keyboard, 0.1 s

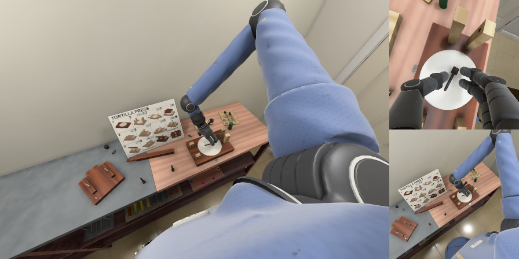R 111 734 538, 38 92 6, 58 -19 -79, 23, tips 0 -23 177, 15 22 178, -15 22 178. Base. Head -30 49. Camera 1703, 0 76 66, 100 0 0

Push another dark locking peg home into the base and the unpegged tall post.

> d5 r2 e1 j3 x1
